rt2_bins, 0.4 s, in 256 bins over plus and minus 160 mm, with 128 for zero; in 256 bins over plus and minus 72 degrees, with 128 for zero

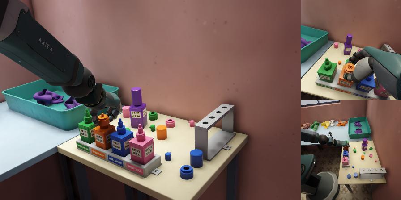R 508 229 920, 9 48 -87, 99 -16 1, 29, tips 14 24 124, 24 67 125, 7 69 124. Base. Camera 7 -395 1269, 71 61 -35, 63 -78 -7

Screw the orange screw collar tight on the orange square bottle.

0 128 127 128 131 128 125 218 128 128 128 128 128 128 128 128 128 128 128 128
